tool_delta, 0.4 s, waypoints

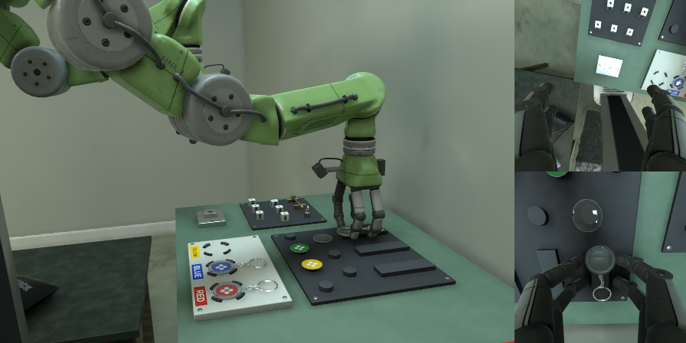R 186 307 729, 0 100 0, -21 0 98, 41, tips 19 -28 146, 18 29 147, -18 27 146, -18 -27 146. L -145 128 869, 0 100 0, 37 0 -93, 126, tips 18 74 147, 18 -74 147, -18 -74 147, -18 74 147. Base. Camera 319, -1 25 97, 100 3 0

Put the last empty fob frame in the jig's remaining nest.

R501500495500500500484t500506499i500490498m500492498r500508498 L499500500500500500500 B499500500
